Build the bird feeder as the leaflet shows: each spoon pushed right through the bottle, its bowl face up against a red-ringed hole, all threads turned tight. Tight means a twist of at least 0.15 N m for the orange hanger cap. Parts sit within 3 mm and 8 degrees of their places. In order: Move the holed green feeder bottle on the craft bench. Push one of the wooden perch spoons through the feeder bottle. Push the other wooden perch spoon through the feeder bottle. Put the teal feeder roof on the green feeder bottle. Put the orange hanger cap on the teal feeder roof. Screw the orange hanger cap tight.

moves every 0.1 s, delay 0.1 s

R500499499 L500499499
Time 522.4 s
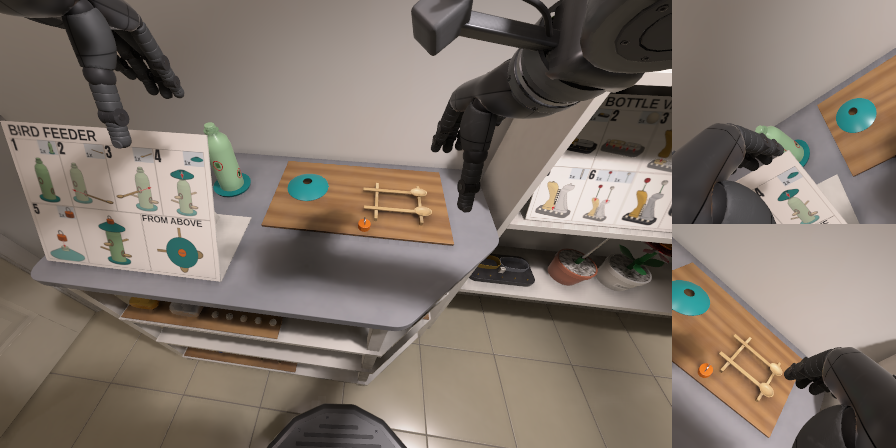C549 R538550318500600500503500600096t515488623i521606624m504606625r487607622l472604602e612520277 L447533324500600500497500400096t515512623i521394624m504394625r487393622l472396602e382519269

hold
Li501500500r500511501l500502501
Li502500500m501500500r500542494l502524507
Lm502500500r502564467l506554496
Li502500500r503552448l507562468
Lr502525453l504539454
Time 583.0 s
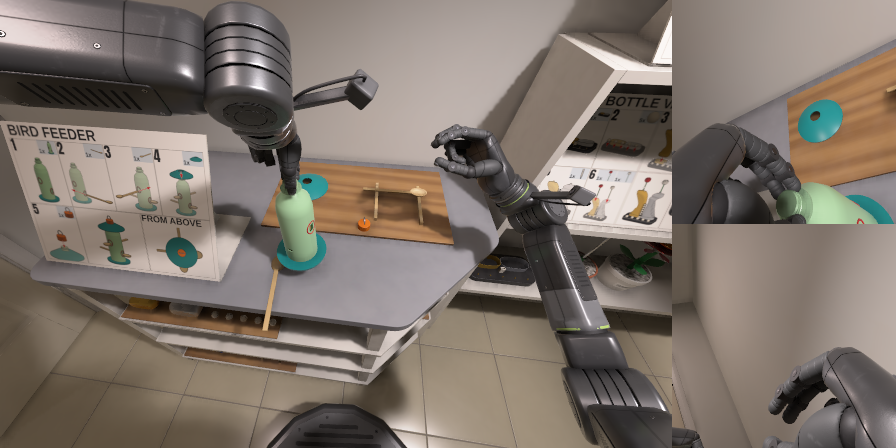C549 R547563347401489491500437578017t514531624i523563625m506564625r490540566l478539560e599611262 L483567335500600500522500403017t515471624i524440625m506438625r490458556l478458551e410507288

L511514505500493500500
L503512501
hold
hold
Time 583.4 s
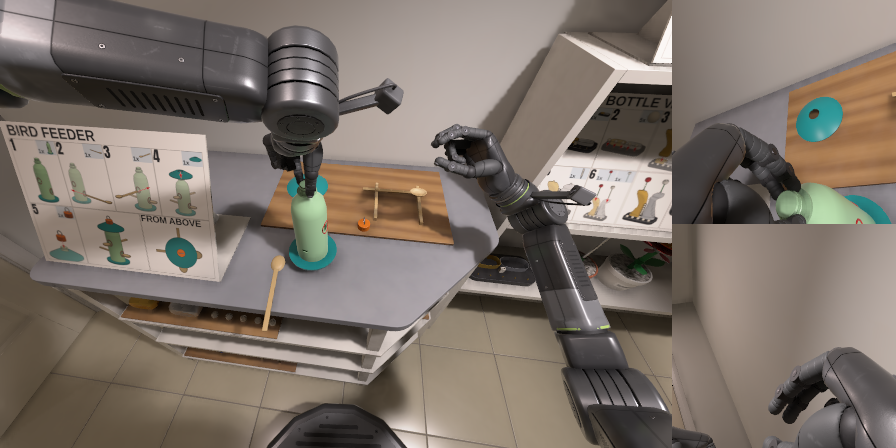C549 R547563347401489491500437578017t514531624i523563625m506564625r490540566l478539560e599611262 L488572337499600500531500405017t515471624i524440625m506438624r490457556l478458551e420508293

hold
L499503500502500499500
L498507500503500499500
L498508500
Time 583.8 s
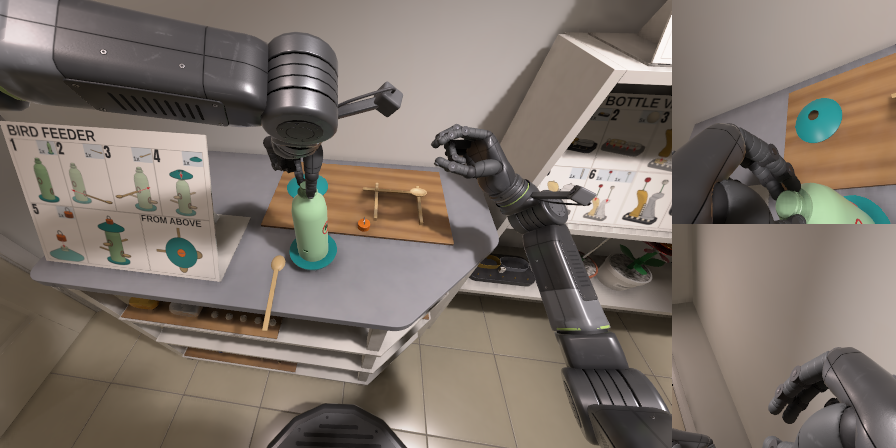C549 R547563347401489491500437578017t514531624i523563625m506564625r490540566l478539560e599611262 L488573337500600501531501405017t515471624i524440625m506438624r490457556l478458551e420508294

L498506499502500500500
L499505499
L499504499
L499502499
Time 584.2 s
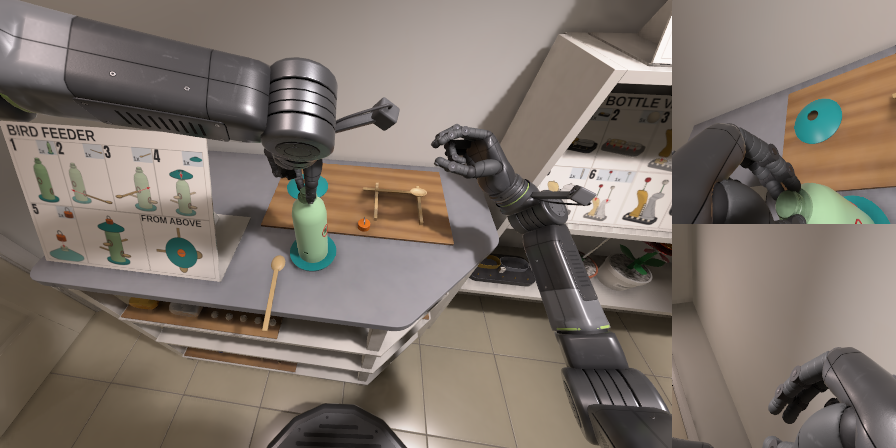C549 R547563347401489491500437578017t514531624i523563625m506564625r490540566l478539560e599611262 L488576338500600504531503405017t515471624i524440625m506438624r490457556l478458551e420510294

hold
L499499499
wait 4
L498499499
hold
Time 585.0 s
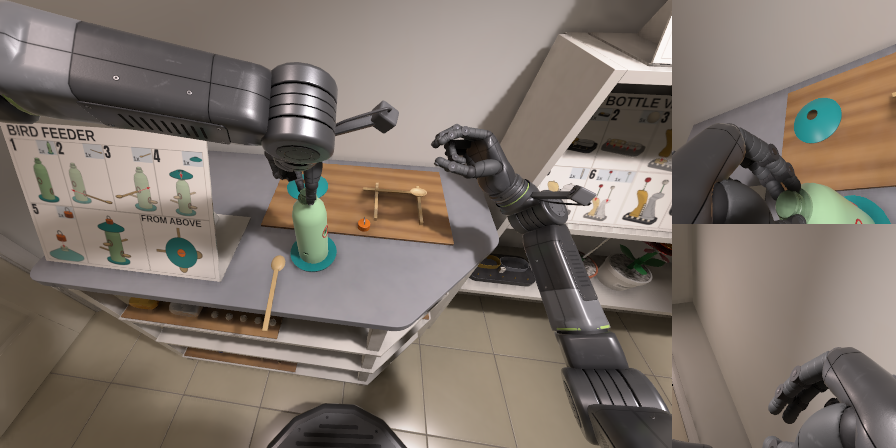C549 R547563347401489491500437578017t514531624i523563625m506564625r490540566l478539560e599611262 L488577338500600504531503405017t515471624i524440625m506438624r490457556l478458551e420510295

hold
hold
Lt501493498i499504499m500503499
Lt499500500i500501500m500501500
Lt500501500i500499500m500499500
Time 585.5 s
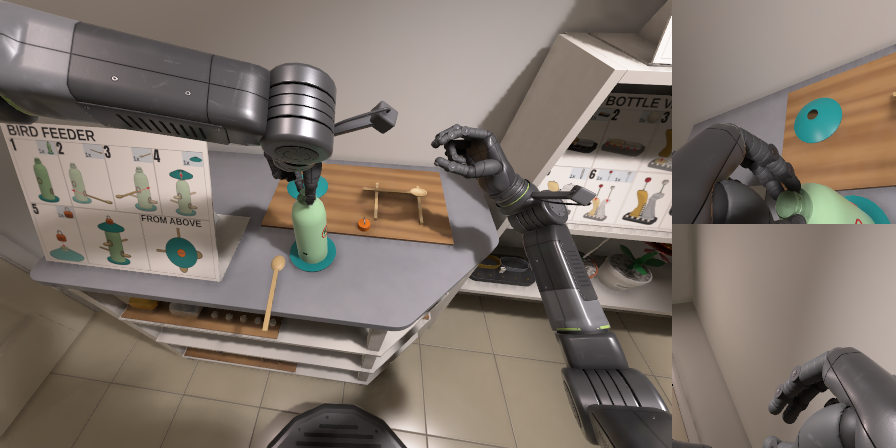C549 R547563347401489491500437578017t514531624i523563625m506564625r490540566l478539560e599611262 L487577338500600504531503405018t515471624i524440625m506438624r490457556l478458551e420510295

Lt500501500i500498500m500498500
Lt500502500i500497500m500497500
Lt500502500i500497500m500497500
Lt500506500i500490500m500492500r500501504l500501503
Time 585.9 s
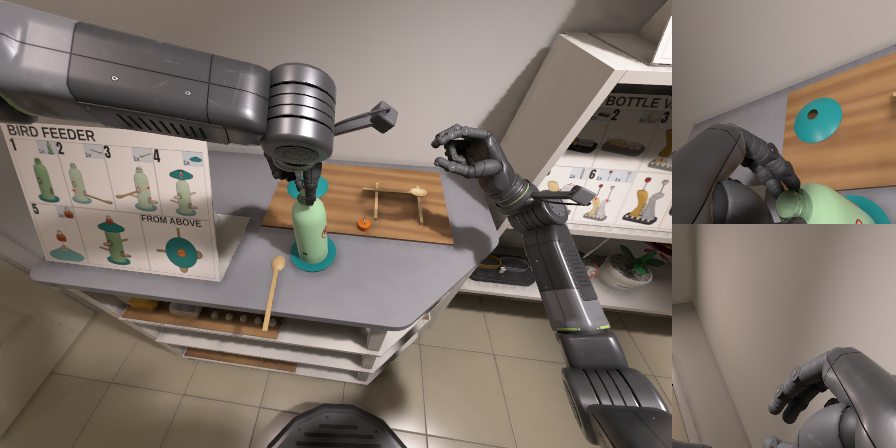C549 R547563347401489491500437578017t514531624i523563625m506564625r490540566l478539560e599611262 L487577338500600504531503405022t514473625i524438626m506435625r490457556l478458551e420510295

hold
Lt501503500m500495501r500502507l501502506
Ll500501503
Lr500500503l500500503
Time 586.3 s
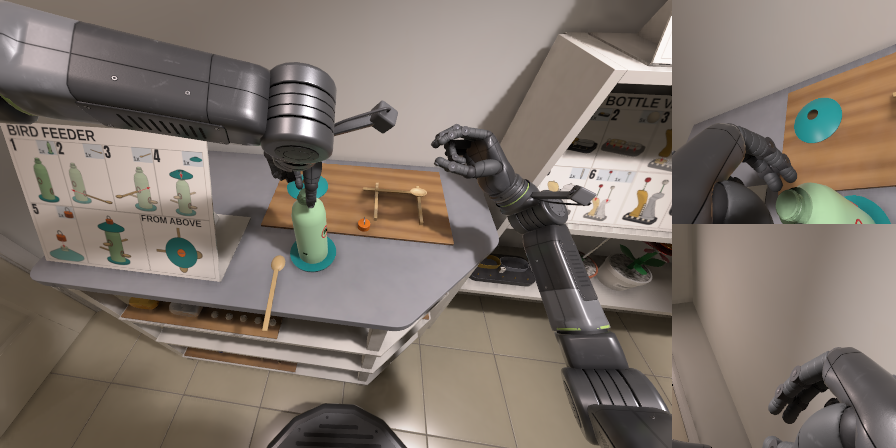C549 R547563347401489491500437578017t514531624i523563625m506564625r490540566l478539560e599611262 L487577338500600504531503405036t515479625i524428626m506428625r490458560l478459554e420510295

Lr500500502l500500502
L499494499r500500502
L499485498500502500500e498492494
L497479496500505500500r500500502l501500501
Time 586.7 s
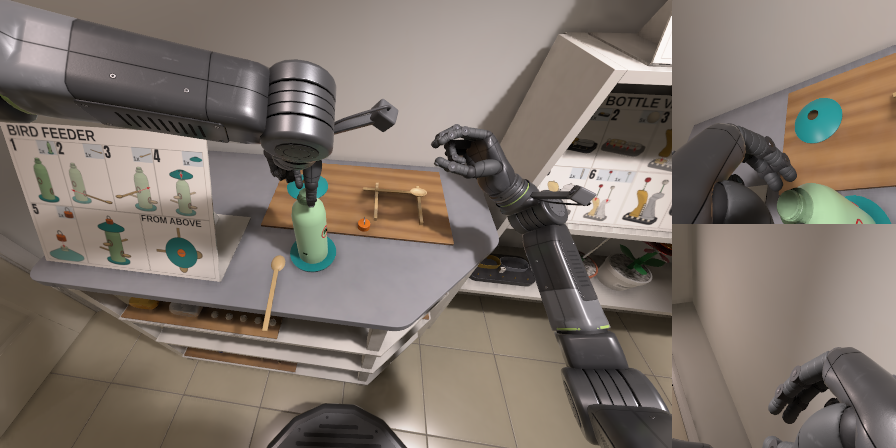C549 R547563347401489491500437578017t514531624i523563625m506564625r490540566l478539560e599611262 L487575338500600503531503405036t515479625i524428626m506427626r490459565l478460558e420510294

L495479492500510500500r500501501
L493484489500514500500
L491489486500517500500l500501501
L491494485500519500500
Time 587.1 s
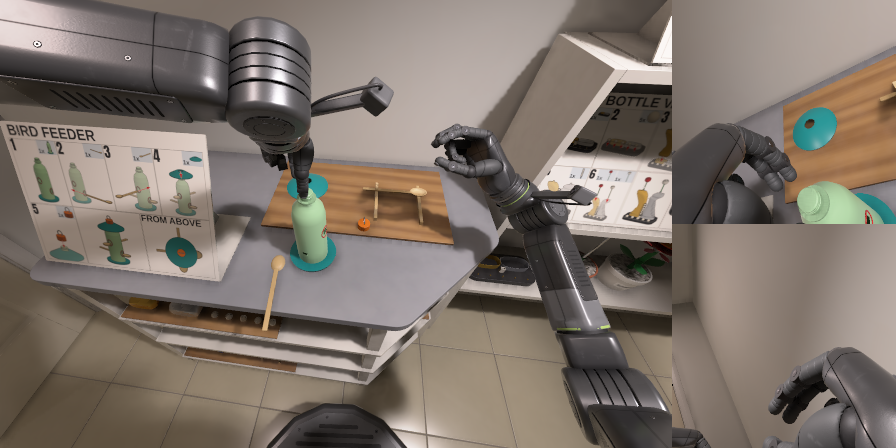C549 R547563347401489491500437578017t514531624i523563625m506564625r490540566l478539560e599611262 L485568334500600503516503401036t515479625i524428626m506427626r490460566l479460559e414507290

L490499484500519500500
L490503483499519500500e473509488
L490504483499519500500
L490504483500519500500
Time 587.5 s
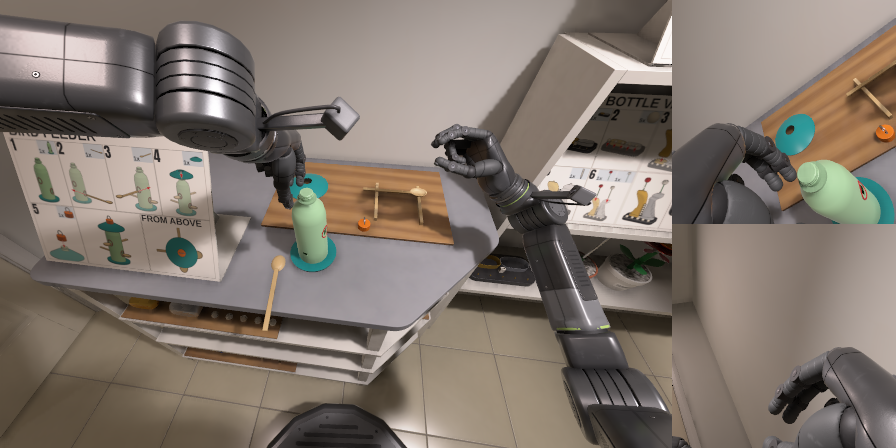C549 R547563348401489491500437578017t514531624i523563625m506564625r490540566l478539560e599611262 L482568328501600503488503401036t515479625i524428626m506428626r490460566l478461559e403511286

L490506483500519500500
L490506483500520501500
L490506483499520501500
L490506484499519500500
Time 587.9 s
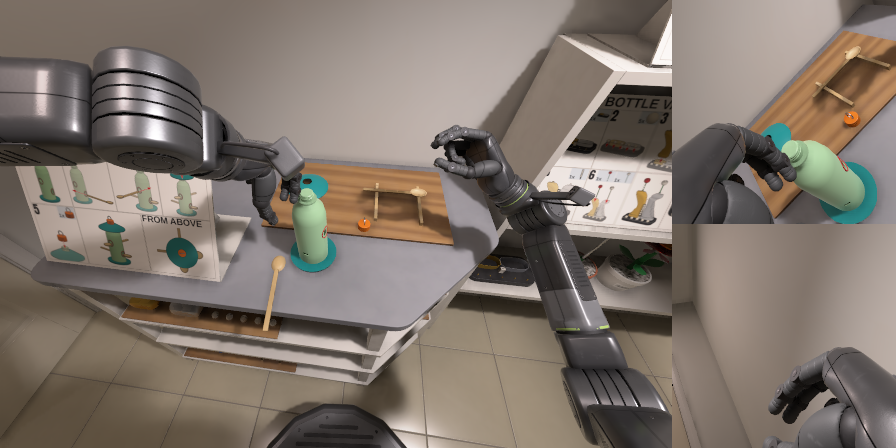C549 R547563348401489491500437578017t514531624i523563625m506564625r490540566l478539560e599611262 L478572321501600502458502409036t515479625i524428626m506428626r490460566l478461559e389519279

L491507484500518500500
L491509484500519500500e482514485
L492510484500519500500
L492512485499519500500
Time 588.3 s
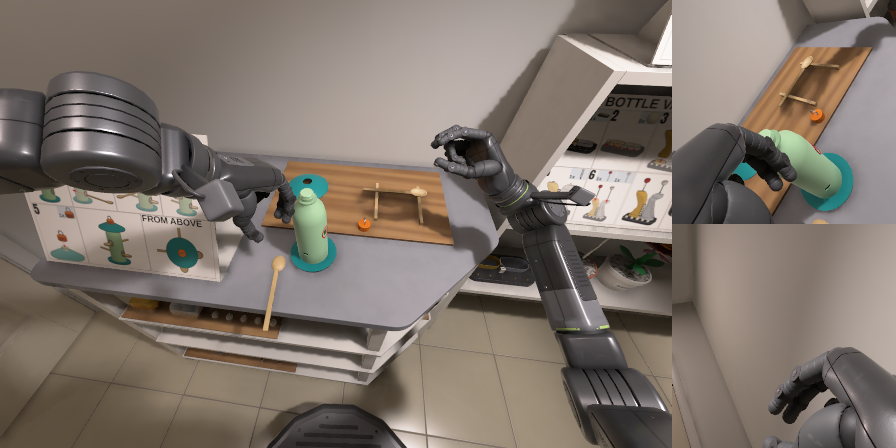C549 R547563348401489491500437578017t514531624i523563625m506564625r490540566l478539560e599611262 L474575315501600502438502422036t515479625i524428626m506427626r490460566l478461559e383523275

L492514485499519500500
L493516486500519500500
L494517486500519500500
L494520486500519501500
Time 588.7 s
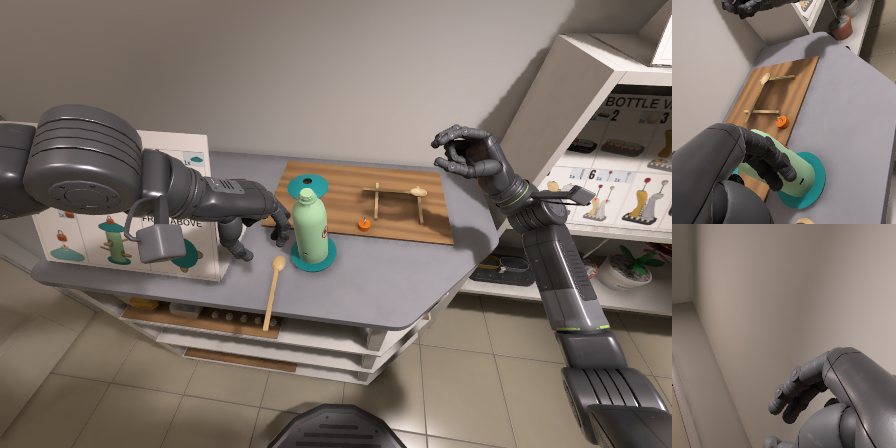C549 R547563348401489491500437578017t514531624i523563625m506564625r490540566l478539560e599611262 L472581310501600501419502441036t515479625i524428626m506427626r490460566l478461559e377530270

L494522487500519501500
L495524487500519500500
L495526487499520500500
L495527487499519500500e499511500
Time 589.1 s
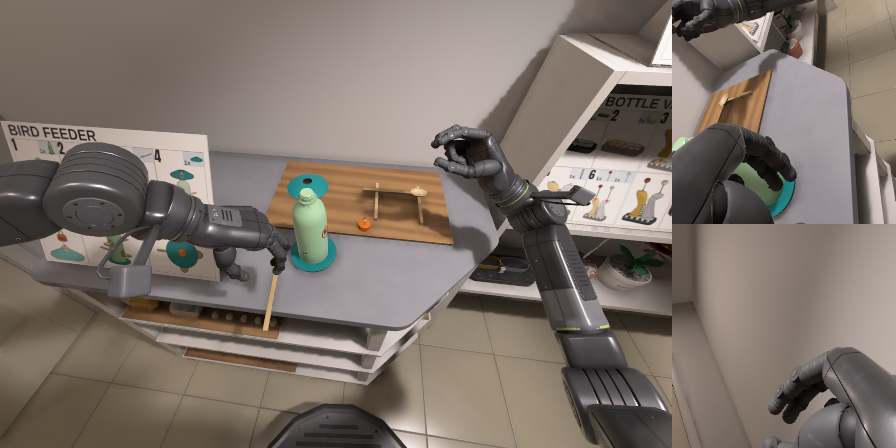C549 R547563348401489491500437578017t514531624i523563625m506564625r490540566l478539560e599611262 L469591304501600501406501465036t515479625i524428626m506427626r490460566l478461559e374537267

L495527487500520500500
L496529487501519501500
L496532488500518501500
L497534491500513500500
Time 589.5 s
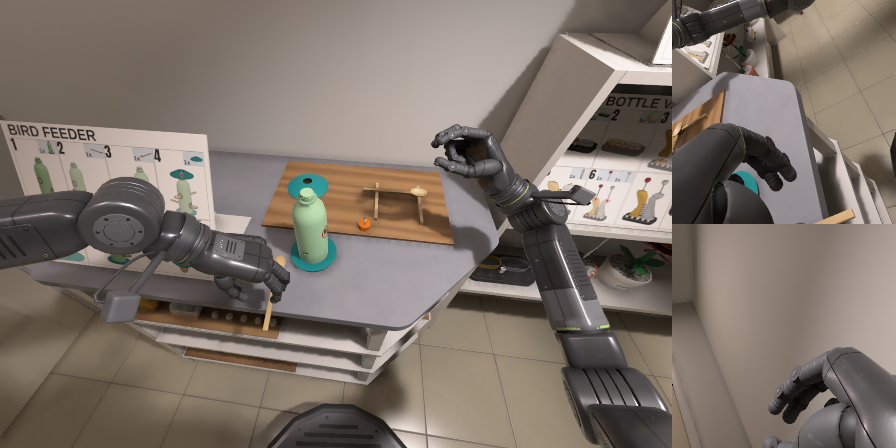C549 R547563348401489491500437578017t514531624i523563625m506564625r490540566l478539560e599611262 L467603299500600500400500493036t515479625i524428626m506427626r490460566l478461559e374542267

L498531495500507500500
L499522497
L500510499
hold
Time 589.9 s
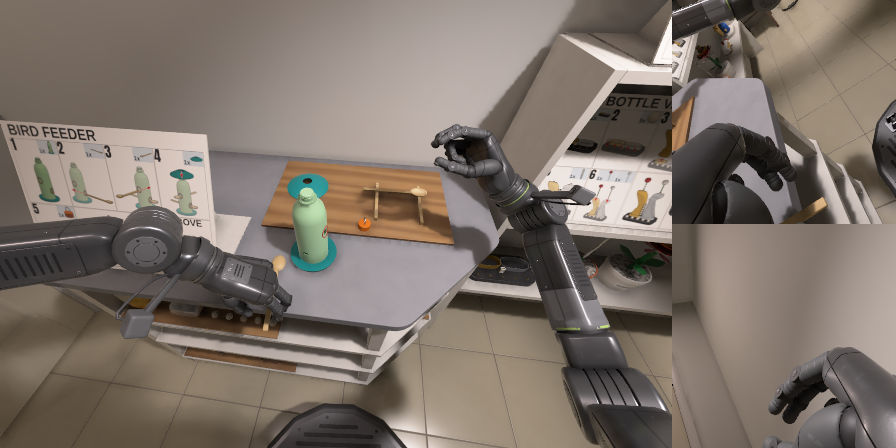C549 R547563348401489491500437578017t514531624i523563625m506564625r490540566l478539560e599611262 L467615298500600500400500502036t515479625i524428626m506428626r490460566l478461559e374548269

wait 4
L501499499
hold
hold
hold
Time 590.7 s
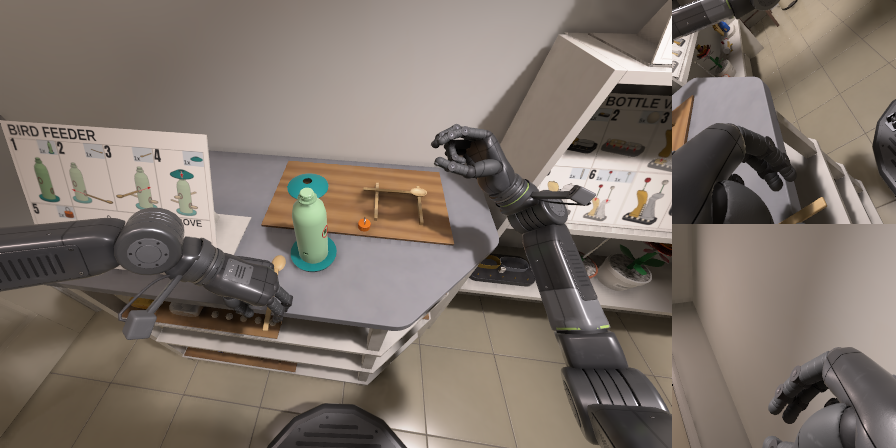C549 R547563348401489491500437578017t514531624i523563625m506564625r490540566l478539560e599611262 L467615298500600500400500502036t515479625i524428626m506428626r490460566l478461559e374548270

L500505499t500494500i500506500m500506500
L500510499e502501503
L500513499i500506500m500506500e501500503
L500511499i500502499m500502499
L500510499t500494499i499504499m500504499r500500499l500500499
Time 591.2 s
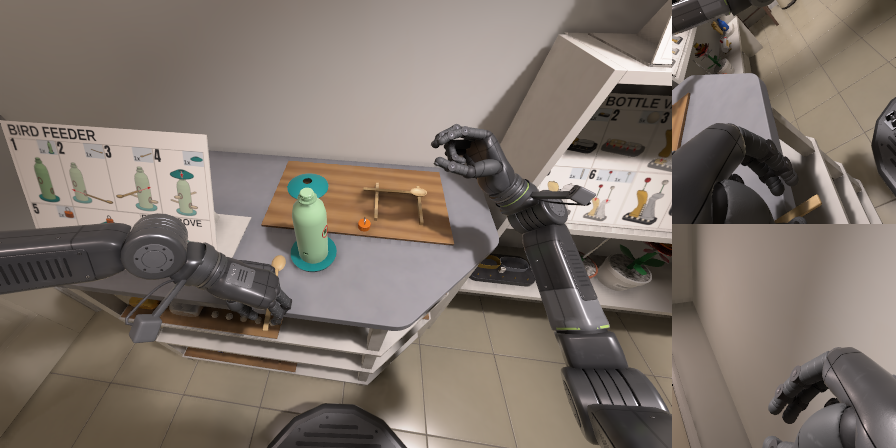C549 R547563348401489491500437578017t514531624i523563625m506564625r490540566l478539560e599611262 L467619298500600500400500502024t515473625i524434626m506434626r490460566l478461559e375549271

L500508499t500498500i500502500m500502500r500499500l501500500
L500507499t500497499i500502500m500502500
L500507499t500493498i500504499m500504499r500499498l500499499
Lt500501500i500500501m501500500r500500501l500500501
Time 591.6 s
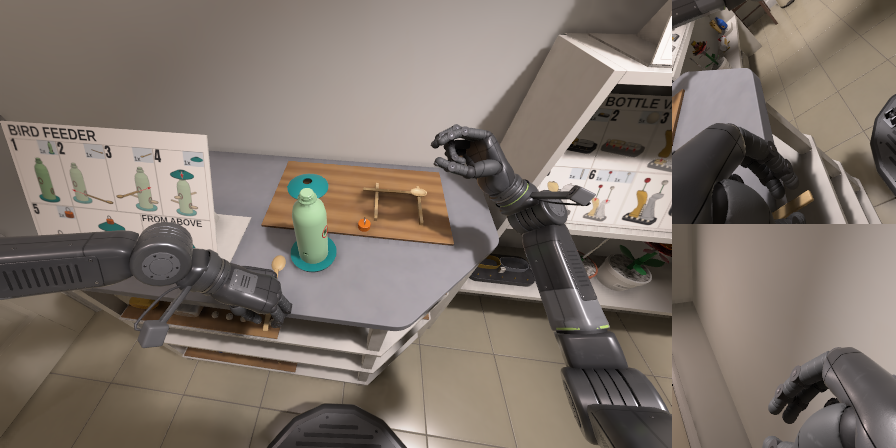C549 R547563348401489491500437578017t514531624i523563625m506564625r490540566l478539560e599611262 L467622298500600500400500502019t515470624i524436625m506436625r490460566l479461559e375550271

Li500499500m500499500l500500501
L500499499r500501501
Lt500502501
Lt500498500i500503500m500503500
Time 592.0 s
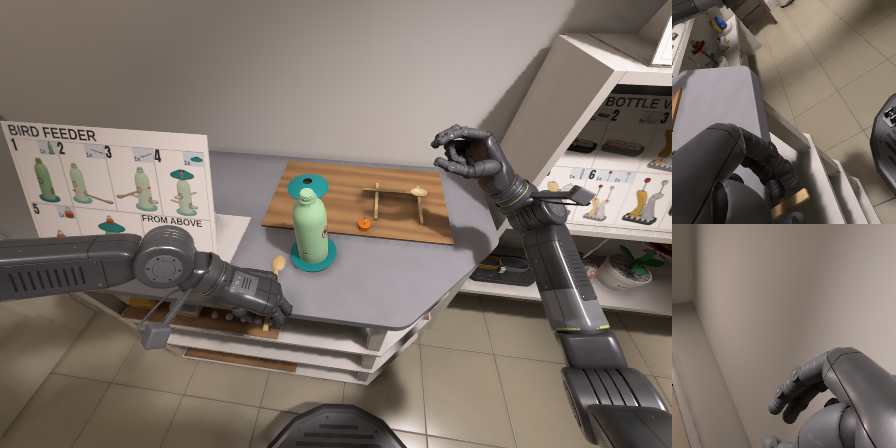C549 R547563348401489491500437578017t514531624i523563625m506564625r490540566l478539560e599611262 L467624298500600500400500502019t515471624i524436625m506436625r490460566l479461560e375550272

Lt500495500m500505500
Lt500495500i500504500
Lt500496500i500504500m500505500
Lt500496500i500504500m500505500
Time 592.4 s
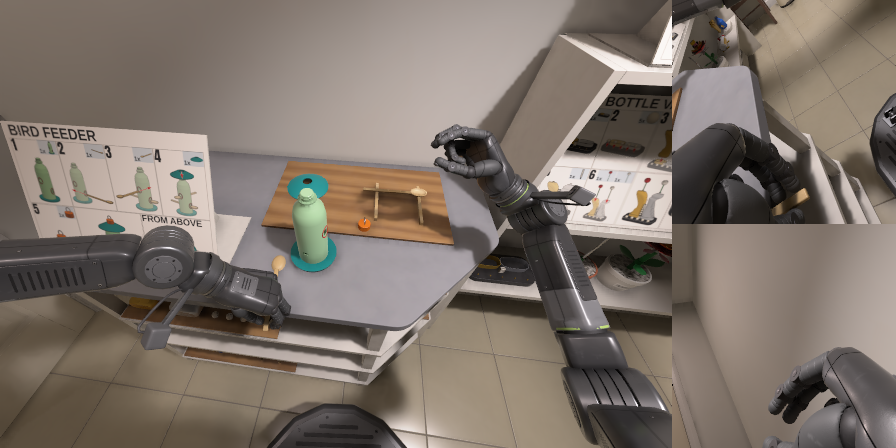C549 R547563348401489491500437578017t514531624i523563625m506564625r490540566l478539560e599611262 L467624297500600500400500502011t515466624i524440625m506441625r490460566l479461560e375550272

Lt500496500i500504500m500505500
Lt499500500i500505500m500499500
Lt500497499i500501500m500501499
Lt500492497i499502499m500503498r500499498l500500498
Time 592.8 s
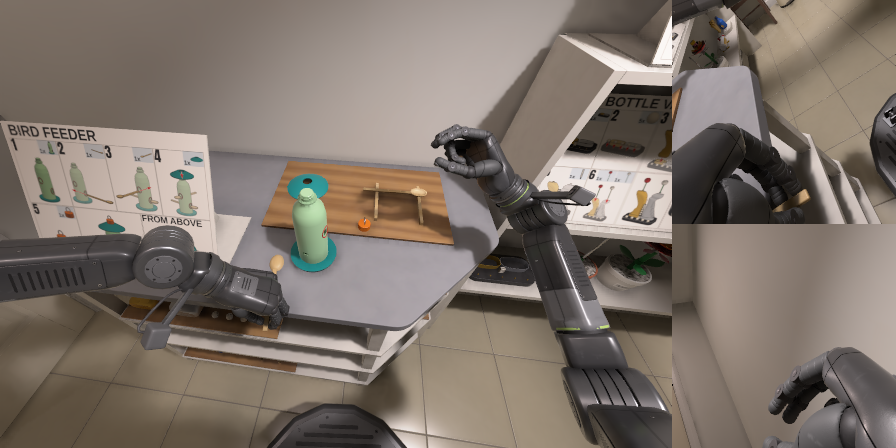C549 R547563348401489491500437578017t514531624i523563625m506564625r490540566l478539560e599611262 L467624297500600500400500502008t515466625i524444626m506443626r490460566l479461560e375550272

Lt501491497m500505498r500500497
Li499503499m500505498l501500497
Lt501493498r500500497
Lr500500497l501499497
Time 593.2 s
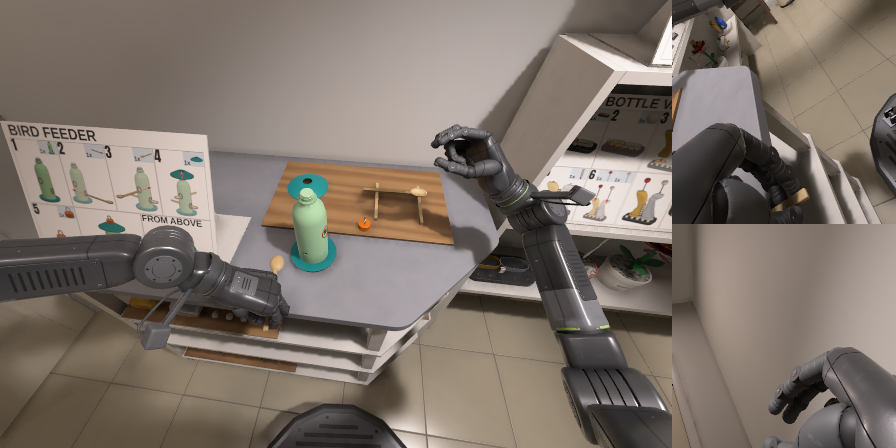C549 R547563348401489491500437578017t514531624i523563625m506564625r490540566l478539560e599611262 L467624297500600500400500502006t515464624i523442626m506443625r490460563l479461557e375550272

Lr500500497
hold
Lr500499498l500500498
L500496500
L500492500
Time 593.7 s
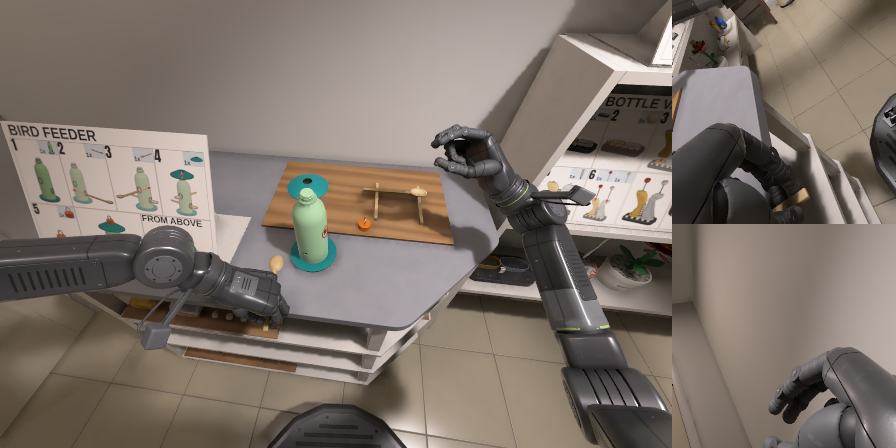C549 R547563348401489491500437578017t514531624i523563625m506564625r490540566l478539560e599611262 L467624297500600500400500502006t516464624i523443626m506443625r490460560l479460555e375550272

L500490500r499499498l500499499
L500489501
L501489503
L501489505
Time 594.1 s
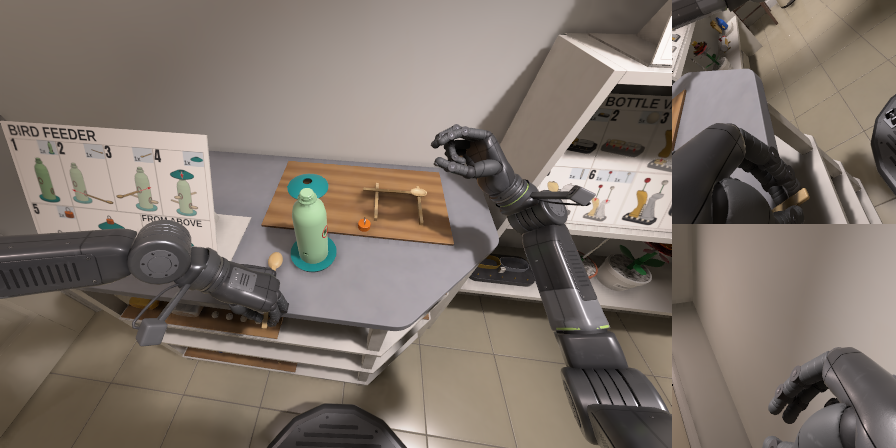C549 R547563348401489491500437578017t514531624i523563625m506564625r490540566l478539560e599611262 L467620298500600500400500502006t516464624i523443626m506443625r490459558l478459553e375549271

hold
L500497501
hold
hold
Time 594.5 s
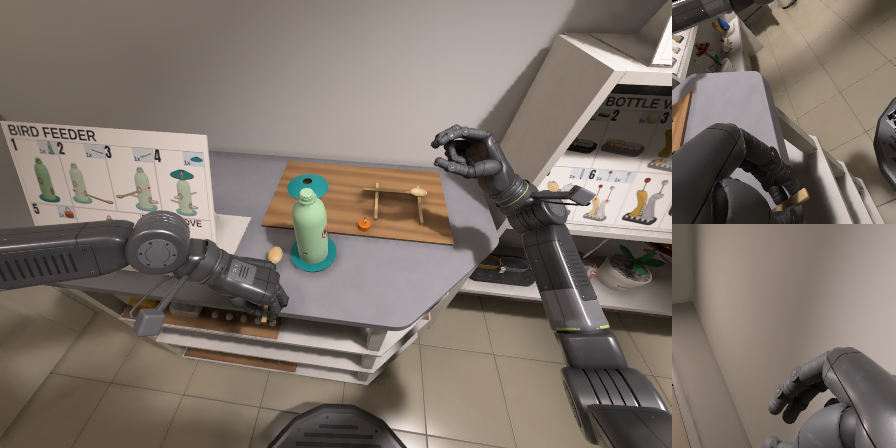C549 R547563348401489491500437578017t514531624i523563625m506564625r490540566l478539560e599611262 L467618300500600500400500502006t516464624i523443626m506443625r490459558l478459553e375548271

L500484501
L499468502
L499454503
L499449504e499482495
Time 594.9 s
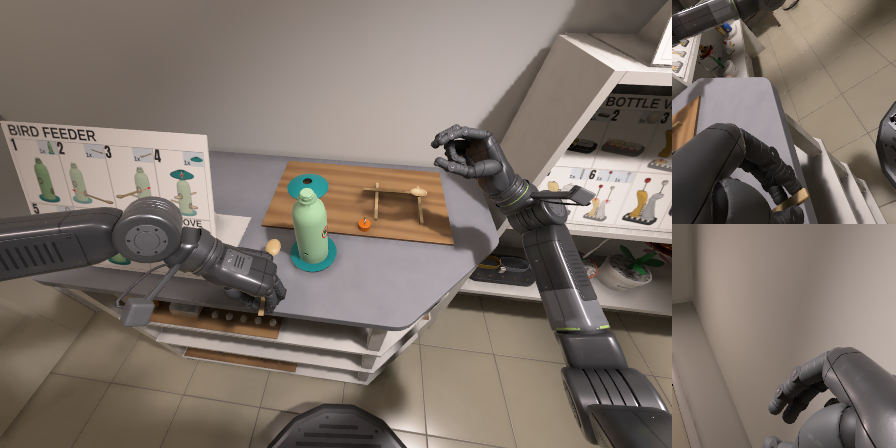C549 R547563348401489491500437578017t514531624i523563625m506564625r490540566l478539560e599611262 L466607300500600500400500502006t516464624i523443626m506443625r490459558l478459553e374545269

L499445505499499498500e500481495
L500444505498498496500e500484495
L502448505497496492500e496491493
L503450506495494488500e496495490
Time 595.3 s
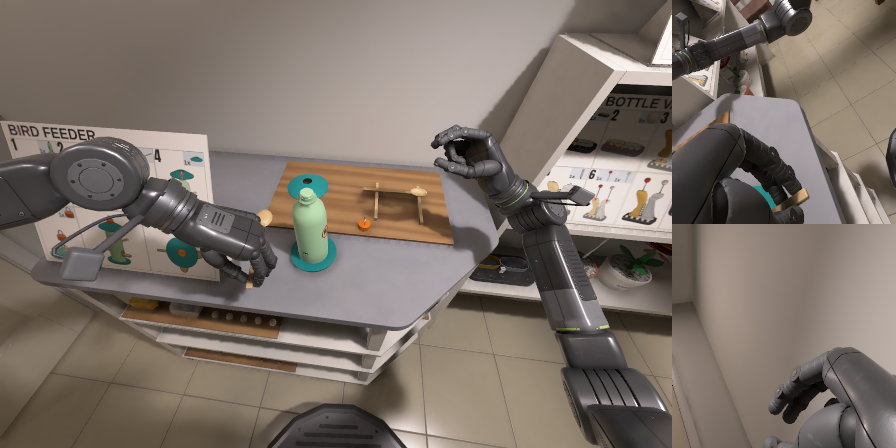C549 R547563348401489491500437578017t514531624i523563625m506564625r490540566l478539560e599611262 L467587302504600499400504500006t516464624i523443626m506443625r490459558l478459553e374540267

L504456506494492485500e495500490
L504461506494491484500e495502490
L505466506493491484500e495503491
L505467506493491484500
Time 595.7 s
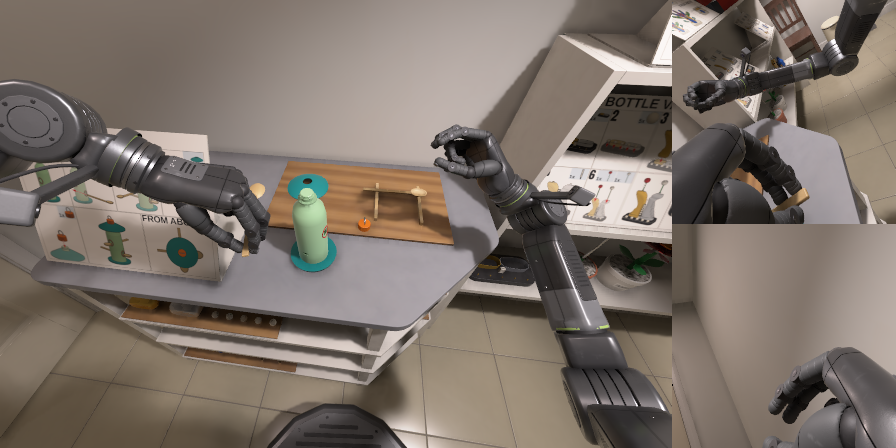C549 R547563348401489491500437578017t514531624i523563625m506564625r490540566l478539560e599611262 L469568305528596492405527486006t516464624i523443626m506443625r490459558l478459553e372539263

L507469506494491483500
L508472506494491484500
L511474506494492484500
L514476506494492484500
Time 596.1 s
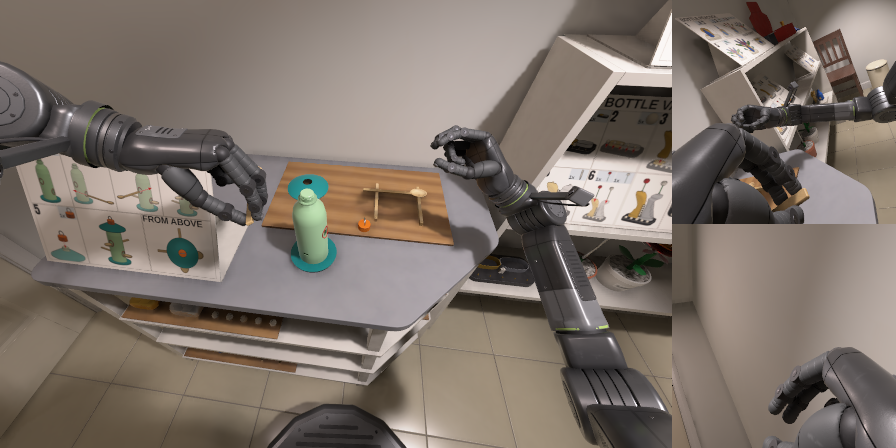C549 R547564348401489491500437578017t514531624i523563625m506564625r490540566l478539560e599611262 L474556308550586488416546471006t516464624i523443626m506443625r490459558l478459553e371541261

L516479508494491483500
L518482508494491484500
L522485509494491484500
L525488510494491484500e505515514
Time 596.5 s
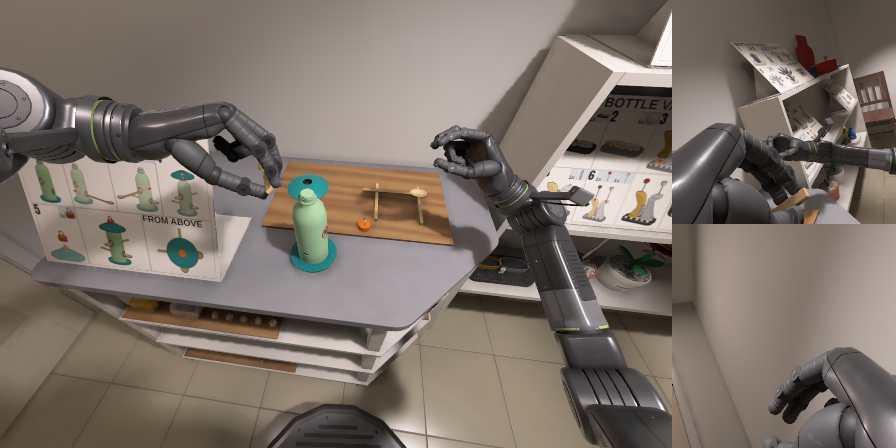C549 R547563348401489491500437578017t514531624i523563625m506564625r490540566l478539560e599611262 L480549312568573489430559459006t516464624i523443626m506443625r490459558l478459553e371543262

L528492511494491484500e508519519
L530494512494491483500e511520522
L533495512494491483500e513518524
R498499499 L534497512494491483500e517516527
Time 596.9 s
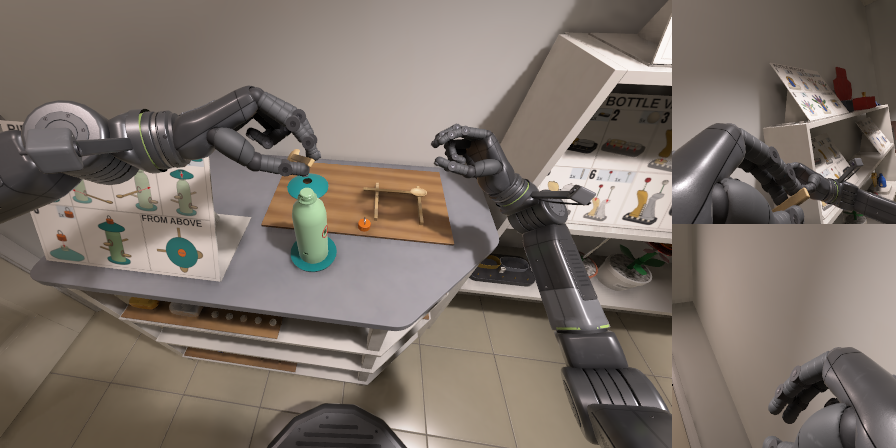C549 R547563348401489491500437578017t514531624i523563625m506564625r490540566l478539560e599611262 L493545317584554493451568445006t516464624i523443626m506443625r490459558l478459553e374548269

R487498498e489506502 L535498512494491484500e520510529
R476496496e483509503 L535499513494491484500e523504530
R471495496e485508503 L534499513494491484500
R474496496e490505503 L535497512495491483500
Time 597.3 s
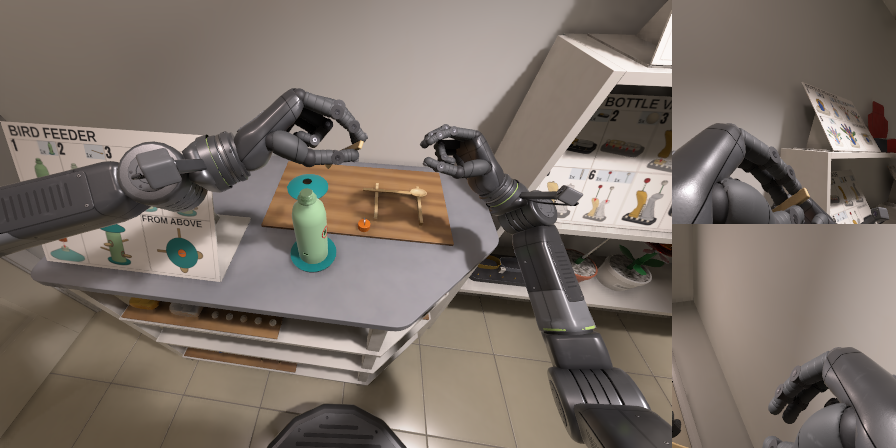C549 R540563347401489491499437578017t514531624i523563625m506564625r490540566l478539560e595613263 L507544323594533500475571434006t516464624i523443626m506444625r490459558l478459553e382553280

R485497497e495502502 L534498513494491484500
R495498498501500501500e498500501 L533498512495491485500t499494498i500505498m500503499r500499500l500500499
L527499509495493488500
R500499499500500500500 L520499506496495491500
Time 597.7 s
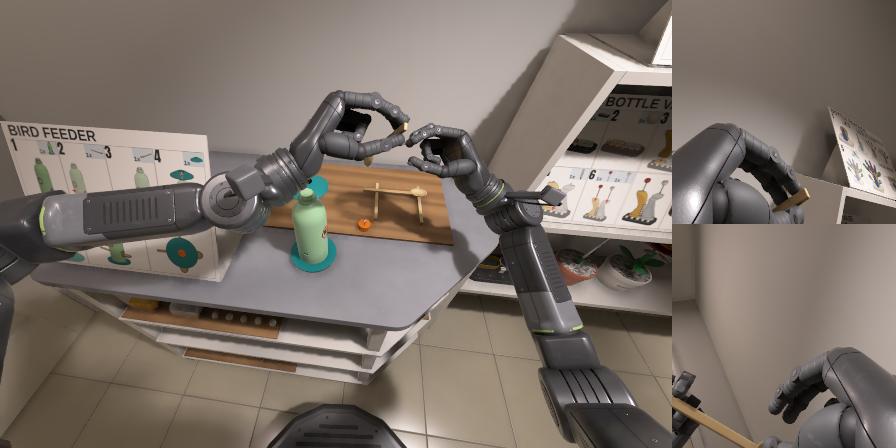C549 R535562346401488490500437577017t514531624i523563625m506564625r490540566l478539560e593614263 L521542329599512509499568427006t515464624i524443625m507443625r490458558l478459552e396558293

L510498503498497495500t500493498i499503499
hold
hold
hold
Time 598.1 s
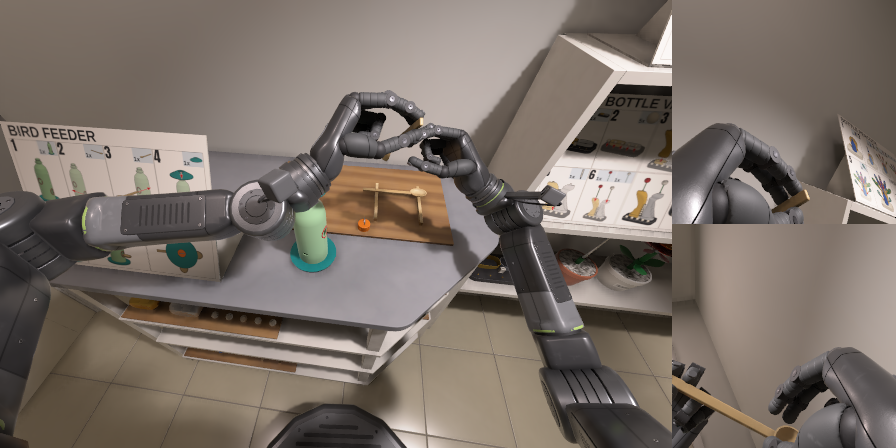C549 R535562346401489490500437578017t514531624i523563625m506564625r490540566l478539560e593614263 L525542330599506512505566425006t515465624i524444625m507443625r490458558l478459552e403561298

R500499499
R499499499 Lt502493498m499504498
R494497500502500499500
R489495501504499498500
R486493501504499498500
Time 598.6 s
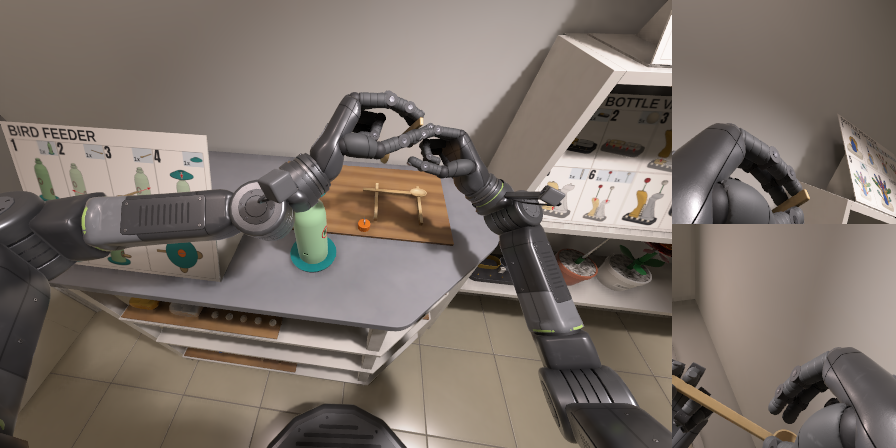C549 R534562346401489490499436577017t514531624i523563625m506564625r490540566l478539560e592614263 L525542330599506512505566425006t516465624i524444625m506444625r490458558l478459552e402561298

R486494501504500499500
R488495499502500499500
R489497499501500499500
R490498498
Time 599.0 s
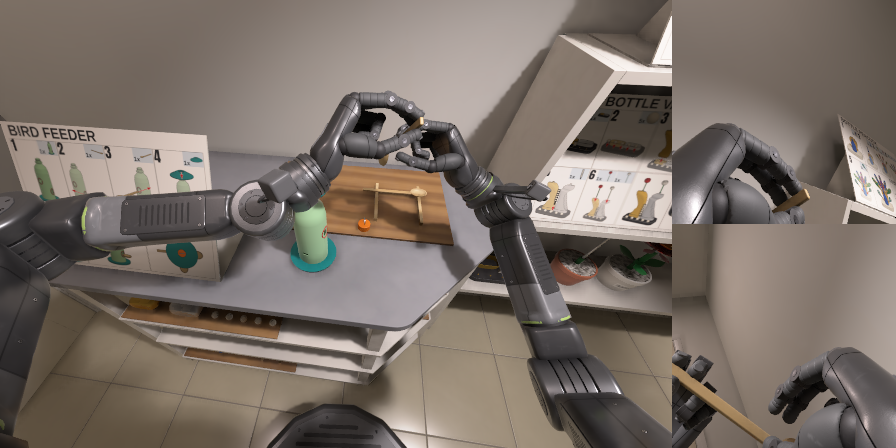C549 R529560347401492489498433574017t514531624i523563625m506564625r490540566l478539560e590614267 L525542330599506512505566425006t516465624i524443625m506444625r490458558l478459552e403561298

R491498498
R494499498
hold
hold
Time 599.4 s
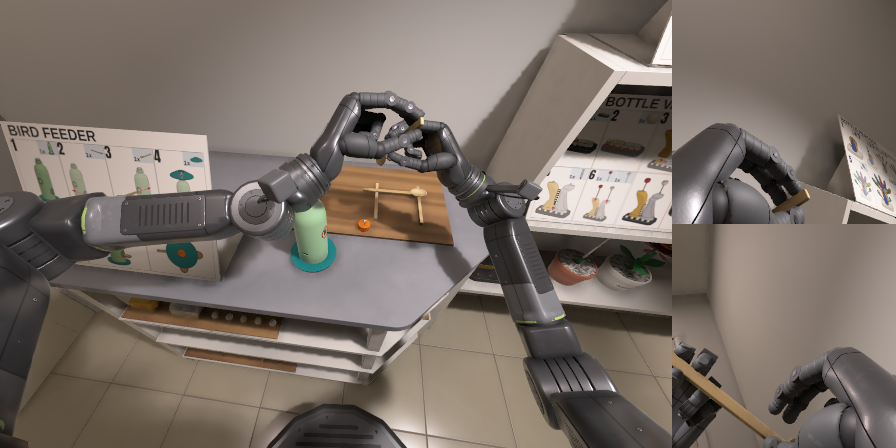C549 R525560347401492489497432574017t514531624i523563625m506564625r490540566l478539560e588614267 L525542330599506512505566425006t516465624i524443625m506444625r490458558l478459552e403561298

hold
R500499499499499501500t501495500i500504500m500504500
R500500498498497501500
R500501497497496502500i500504500
R500500497498496502500
